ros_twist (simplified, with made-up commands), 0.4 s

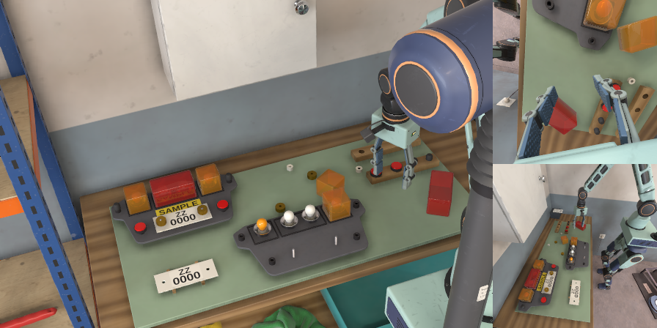R 479 -50 132, 3 -4 -100, 88 48 1, 71. Base. Camera -565 561 1187, 74 -18 -64, -30 -95 -8

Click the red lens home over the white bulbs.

twist: {linear: {x: -0.036, y: -0.221, z: -0.018}, angular: {x: 0.03, y: 0.06, z: 0.81}}
gripper: {position: 0.071}
cmd_vel: {linear: {x: 0.000, y: 0.000}, angular: {z: 0.000}}
